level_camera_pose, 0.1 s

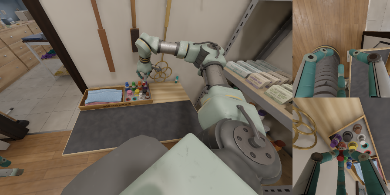R -13 384 553, -4 97 25, -80 13 -59, 14, tips 0 -15 146, 12 7 146, -15 8 146. L -457 401 41, -11 98 14, -58 -18 80, 48, tips 0 32 147, 27 -16 147, -28 -16 147. Base. Head -36 46. Camera 546, 0 72 69, 100 0 0
R497596388496597525420513441014t500500500i500500500m500500500 L386600260489598514442482580048t500500500i500500500m500500500 B500500500 E500500

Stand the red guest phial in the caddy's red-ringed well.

R489596383496597525420512441000t500509496i492495495m510491494 L386600260489598514442482579048m501501500
